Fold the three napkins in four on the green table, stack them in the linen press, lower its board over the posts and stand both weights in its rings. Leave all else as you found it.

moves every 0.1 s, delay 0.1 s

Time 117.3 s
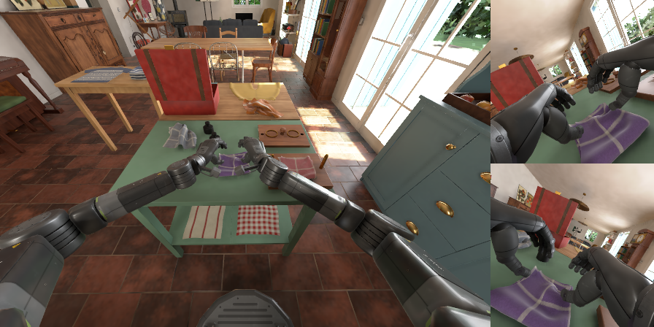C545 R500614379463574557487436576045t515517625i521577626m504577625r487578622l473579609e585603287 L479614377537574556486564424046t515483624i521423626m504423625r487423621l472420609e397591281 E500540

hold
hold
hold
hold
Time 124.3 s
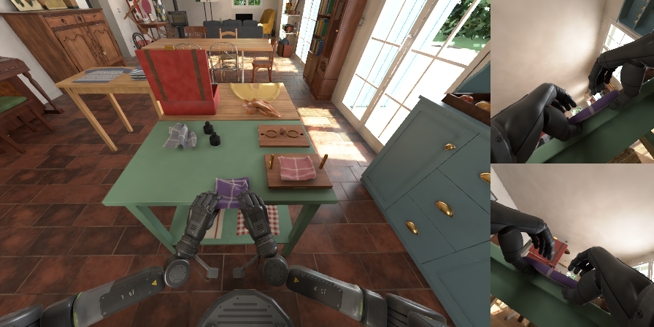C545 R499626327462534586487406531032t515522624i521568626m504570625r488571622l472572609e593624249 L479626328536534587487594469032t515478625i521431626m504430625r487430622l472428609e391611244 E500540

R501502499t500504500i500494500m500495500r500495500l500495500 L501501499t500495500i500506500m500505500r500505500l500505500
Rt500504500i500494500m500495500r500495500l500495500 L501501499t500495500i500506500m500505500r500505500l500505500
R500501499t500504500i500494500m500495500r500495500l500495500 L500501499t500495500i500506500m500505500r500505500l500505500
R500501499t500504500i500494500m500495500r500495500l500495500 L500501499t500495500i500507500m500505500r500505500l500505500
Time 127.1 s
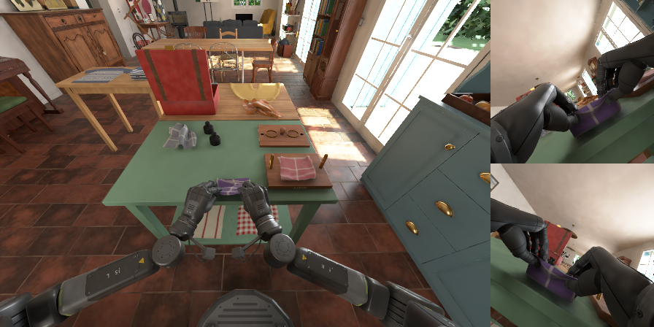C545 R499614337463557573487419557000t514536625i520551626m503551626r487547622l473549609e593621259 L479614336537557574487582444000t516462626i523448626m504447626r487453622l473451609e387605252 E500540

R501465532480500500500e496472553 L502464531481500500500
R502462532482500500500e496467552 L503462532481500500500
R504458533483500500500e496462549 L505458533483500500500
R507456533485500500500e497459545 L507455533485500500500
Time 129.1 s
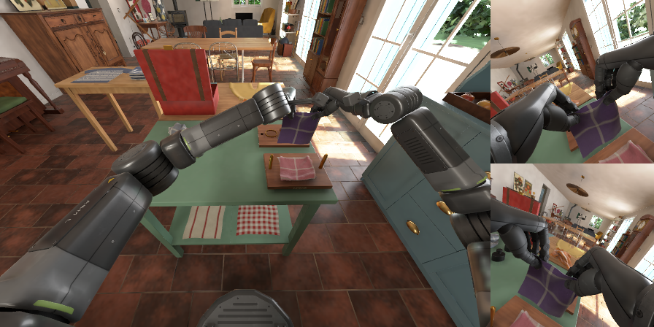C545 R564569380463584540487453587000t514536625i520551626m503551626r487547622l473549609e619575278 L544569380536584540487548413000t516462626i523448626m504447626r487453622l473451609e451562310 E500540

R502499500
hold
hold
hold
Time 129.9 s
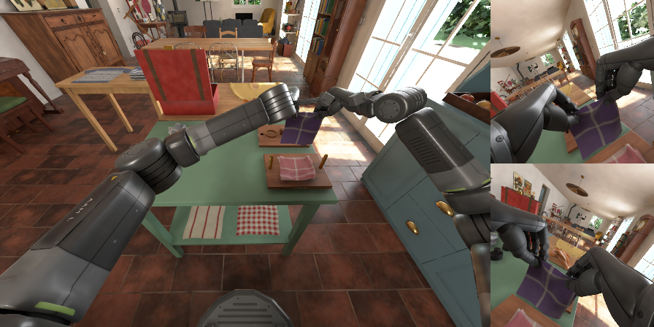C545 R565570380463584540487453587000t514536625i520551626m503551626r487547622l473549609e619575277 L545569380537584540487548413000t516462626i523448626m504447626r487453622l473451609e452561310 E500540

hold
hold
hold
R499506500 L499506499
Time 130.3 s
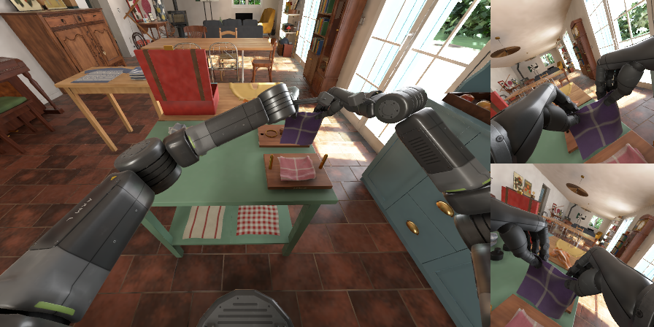C545 R565569380463584540487453587000t514536625i520551626m503551626r487547622l473549609e619575277 L545569380537584540487548413000t516462626i523448626m504447626r487453622l473451609e452561310 E500540

R499516501 L499516500
R499531502 L499531503
R499540503 L498542505
R499545502 L498547502e500524496
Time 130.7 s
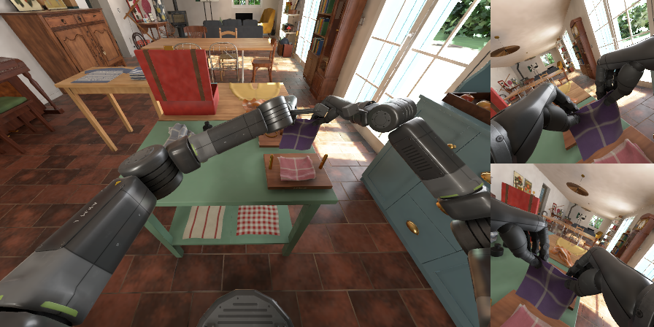C545 R565581381463584540486453587000t514536625i520551626m503551626r487547622l473549609e619579275 L545581381537584540487547413000t516462626i523448626m504447626r487453622l473451609e452569309 E500540

R498543498500499500500 L499544498500501501500
R498536489499498499500 L499536490499502501500
R499528481498498497500 L499528481498502502500
R499520475496496496500 L500520474496504503500
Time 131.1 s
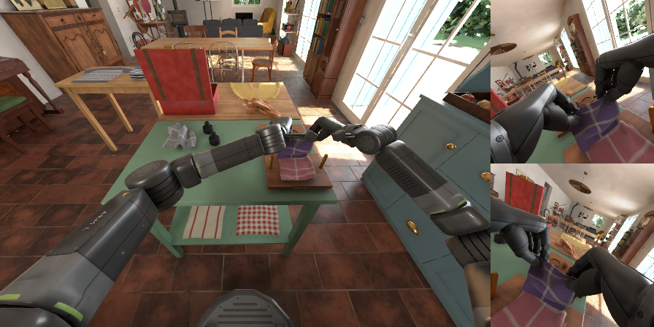C545 R565596379463585538485454587000t514536625i520551626m503551626r487547622l473549609e619584271 L544595379536585539485546413000t516462626i523448626m504447626r487453622l473451609e451575307 E500540

R497517471494495495500 L501518471494505505500
R498515472493494495500e511491488 L500516473493506506500e495500500
R497516474493494494500 L501516474493506506500e496499500
R498516477493495495500 L500516477493505505500e498500500
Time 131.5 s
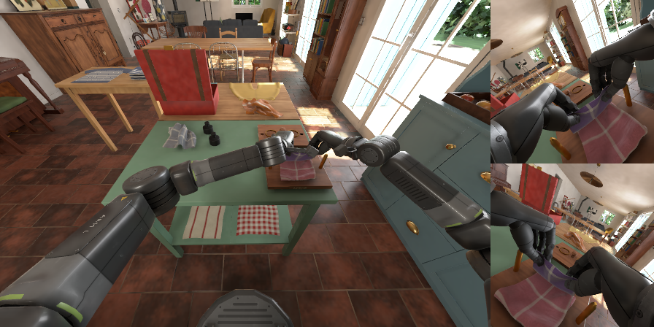C545 R564604368467590529476462589000t514536625i520551626m503551626r487547622l473549609e624583266 L545604368532590530476538411000t516462626i523448626m504447626r487453622l473451609e448579306 E500540

R498517479493496496500 L500517479493504504500e499503499
R498515483494497497500 L500515483494503503500
R498514486495498497500 L500514487495501502500
R499511490496499498500 L499511490496501501500
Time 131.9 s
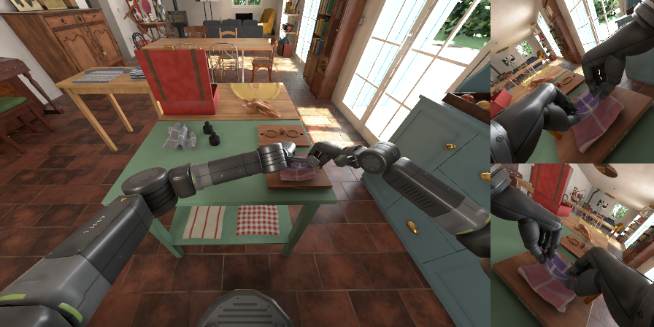C545 R564611360470594519469472591000t514536625i520551626m503551626r487547622l473549609e626582262 L545611360529594520469528409000t516462626i523448626m504447626r487453622l473451609e447580306 E500540

R499507493 L499507493497501501500
R499502496499500499500
hold
hold
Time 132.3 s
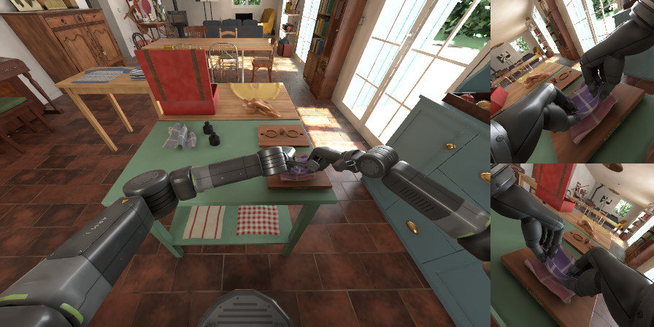C545 R564614357472595516468475591000t514536625i520551626m503551626r487547622l473549609e627582261 L545614358528595516468525408000t516462626i523448626m504447626r487453622l473451609e447581306 E500540

hold
hold
hold
R499498500
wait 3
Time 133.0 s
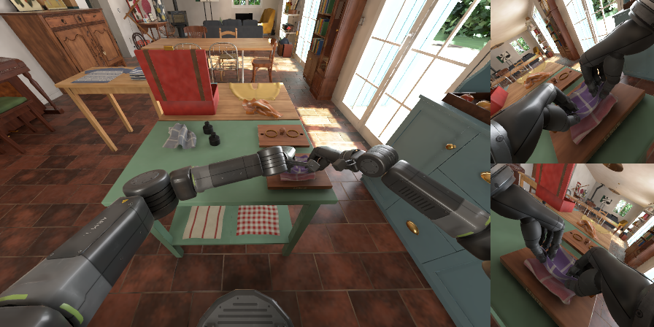C545 R564614358472595516468475591000t514536625i520551626m503551626r487547622l473549609e627582262 L545614358528595516468525408000t516462626i523448626m504447626r487453622l473451609e447581306 E500540

R499499498t502518493i500491497m502496497r500503500l499502500 L499499497t501481493i497510496m500504497r500498500l499497500
R499499496t501503497i501505500m501508499r499511501l497512502 L499499496t500497497i498495500m499493499r499489501l497488501
R499499495t501486499i501519501m500519500r498528502l498524501 L499499496t499515499i499483500m500482500r499478502l498476501
R499498496t500480500i500523500m500522500r499529501l501525500 L499499496t500522500i500480500m500479500r500478500l500475500
R499498496t500480501i500521499m501516500r501518499 L499499496t500522500i500483499
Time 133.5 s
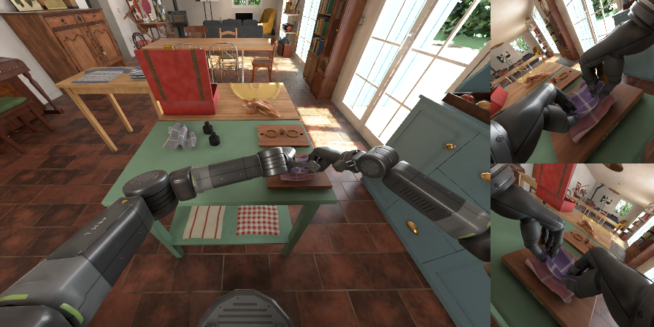C545 R564614357472595516468475591015t515532624i521560627m503563626r486565624l470566611e627581261 L545614356528595516468525408015t515467624i521438626m504436626r486438623l470435611e447581305 E500540

R499499495500500501500i500512498m501510499r502507498l501509498 L499499495501499500500t500511500i500489499m500491500r501492498l501492499
R499498494501501502500t500496500l501504499 L499498494502498498500r501493499l501496499
R500497492503504503500t500499500 L498497492503496497500
R501495488506507505500 L497495488505494494500
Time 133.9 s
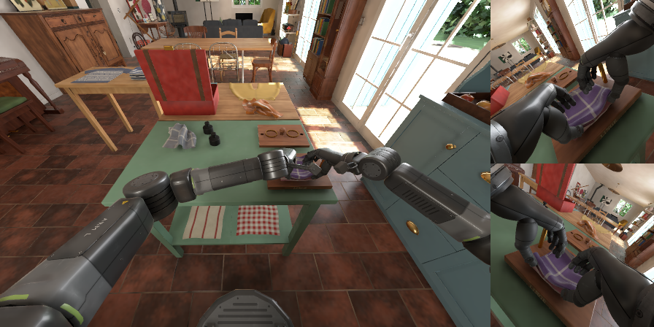C545 R564614355471594516469474592044t515517625i521576625m504576625r488577622l472578609e628581259 L545614355528594518470526408045t515483624i521424625m504423626r487426622l471422610e446582305 E500540

R501494483508509508500 L496493483508492492500r500499500
R497490480510508508500 L491490480510491492500e491515494
R492487480512507506500 L484487480512492494500e487511495
R487483482513505502500 L475484482513494498500e480506495
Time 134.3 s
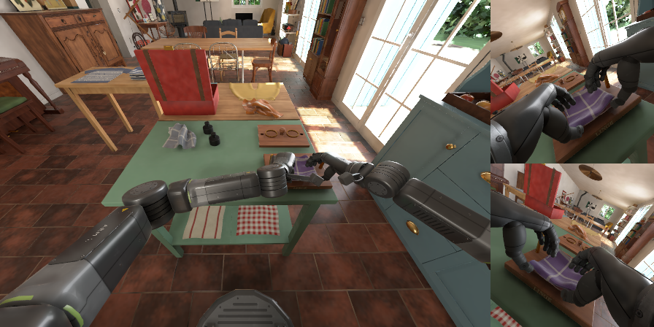C545 R564611350465589530482462591045t515516625i521577625m504577625r488577622l473579609e632580250 L544611349535589530482538409046t515483625i521423625m504423626r488423621l472421609e443588303 E500540

R485482484513504500500 L467484485513496501500e474503495
R489485487510503499500 L459487491510497502500e467500495
R495490490507502498500 L453494495507496503500e462499494
R500493493505502498500 L450498499504496503500e460497491
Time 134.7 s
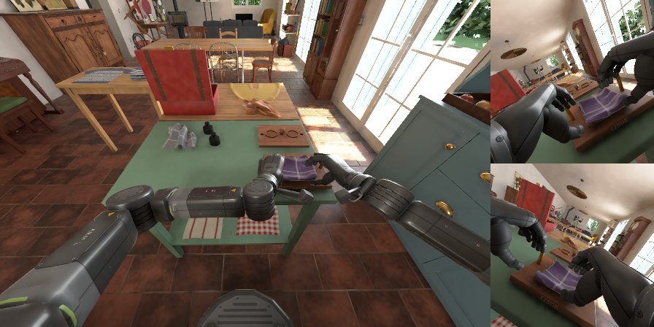C545 R559605344466582547488447584045t515516625i521577625m504577625r488577622l473579609e632585243 L531605345533581548489553416046t515483625i521423625m504423626r488423621l472421609e433590301 E500540

R503495495504502498500 L448500501503496504500e458496488
R504496495503503498500 L446501503503495504500e457495485
R504496494503503498500 L446502503503495503500e458494483
R503497494502503498500 L447503502502495503500e458492481
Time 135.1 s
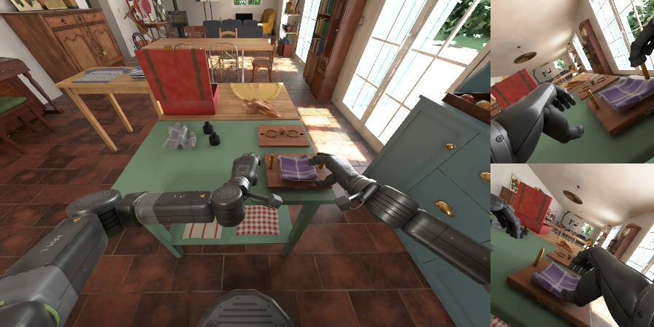C545 R561603342470579553489442581045t515516625i521577625m504577625r488577622l473579609e632586240 L509605345526580554492558419046t515483625i521423625m504423626r488423621l472421609e415588296 E500540

R504497494502502498500 L447502502502495503500e459491478
R504496495503502498500 L447501502503495503500e460490475
R503497494503502498500 L447502502503495504500e461489473
R503497494503503498500 L446502503503495504500e463488471
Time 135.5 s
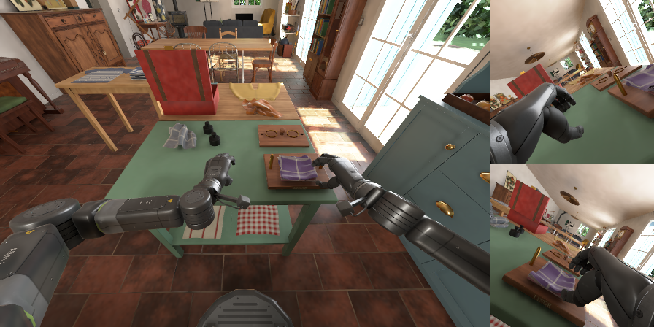C545 R563602340474578557491439579045t515516625i521577625m504577625r488577622l473579609e632586236 L487606347518579559495560420046t515483625i521423625m504423626r488423621l472421609e398585287 E500540

R504497495502503498500 L446502503502495503500e465486470
R504497495502503499500 L449502502502496503500e469486469
R504496496503502499500e501498494 L453502502502496503500e474486471
R502498496502501499500 L464501502502497502500
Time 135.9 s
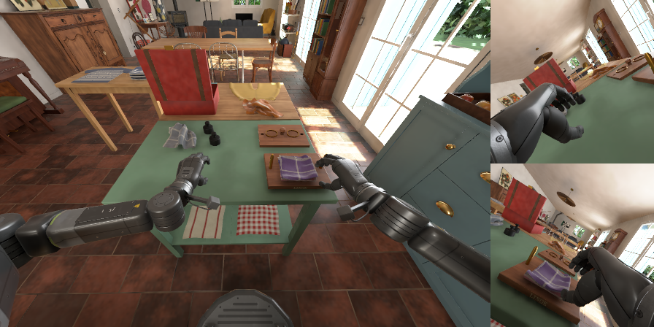C545 R565600338478576561493437577045t515516625i521577625m504577625r488577622l473579609e633587233 L463607348510577563497563423046t515483625i521423625m504423626r488423621l472421609e381578271 E500540

R501499497501501499500 L476501502501497501500
L489500501
hold
L499499500
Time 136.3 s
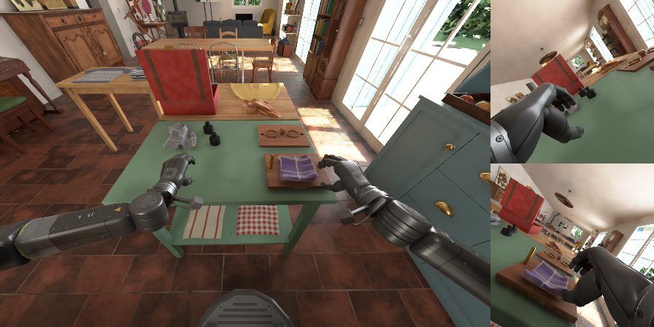C545 R566600337480575562493435576045t515516625i521577625m504577625r488577622l473579609e633586232 L454608349507577564499564423046t515483625i521423625m504423626r488423621l472421609e378576267 E500540

hold
R500499500
hold
L501500501
R501500501
hold
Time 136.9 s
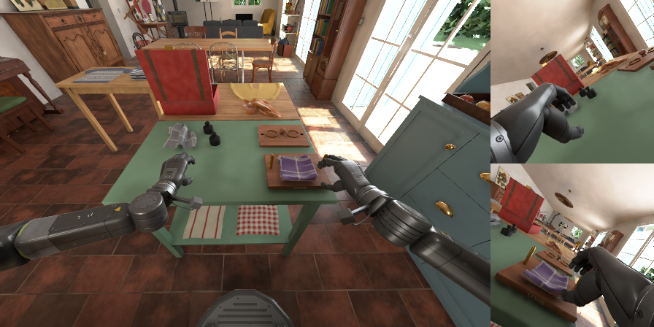C545 R566600337480576562493435576045t515516625i521577625m504577625r488577622l473579609e633586232 L454608349507576564499564423046t515483625i521423625m504423626r488423621l472421609e378576268 E500540

hold
hold
B500503500
B500512500
B500525500
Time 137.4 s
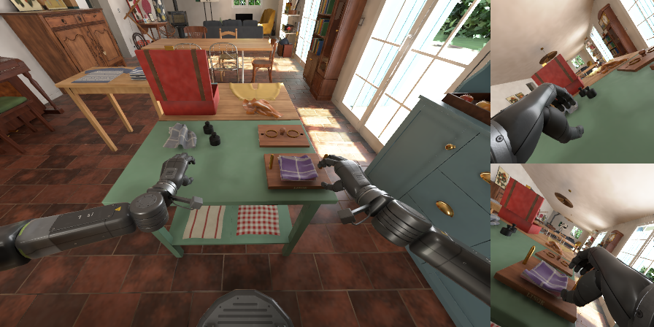C545 R566600337480575562493435576045t515516625i521577625m504577625r488577622l473579609e631586232 L454608349506577564498564423046t515483625i521423625m504423626r488423621l472421609e376576268 E500540

L496500500500500500500 B501538501
B501549501
B501557501
B501562501
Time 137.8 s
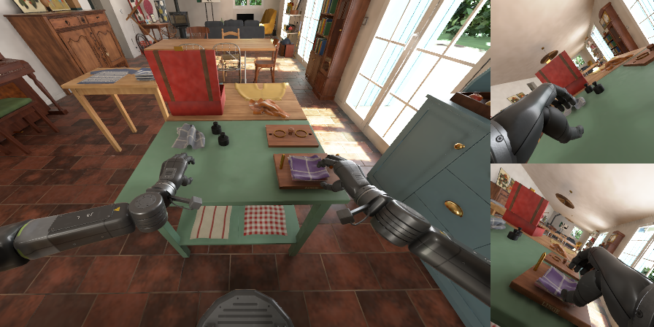C545 R565600337480576562493435576045t515516625i521577625m504577625r488577622l473579609e628587233 L453608349506577564498564423046t515483625i521423625m504423626r488423621l472421609e374576267 E500540

L501499500 B501564501
B501564501
B501558500
B501552501
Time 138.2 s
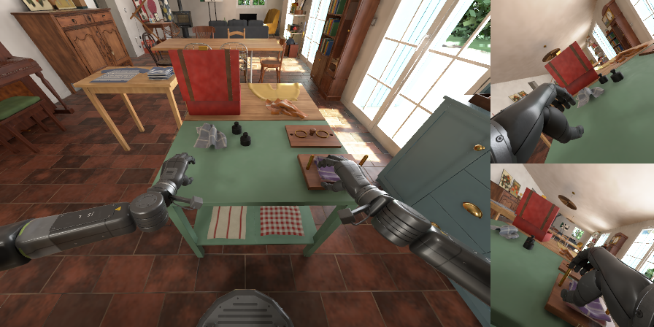C545 R566600337480576562493435576045t515516625i521577625m504577625r488577622l473579609e630586232 L454608349506577564498564423046t515483625i521423625m504423626r488423621l472421609e376576268 E500540

B501543501
B500533501
B500520500
hold
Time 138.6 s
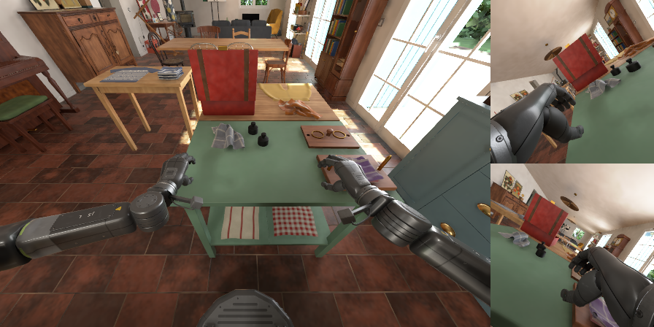C545 R567600337480576562493435576045t515516625i521577625m504577625r488577622l473579609e634586232 L455608349507577564498564423046t515483625i521423625m504423626r488423621l472421609e380576268 E500540

hold
hold
hold
hold
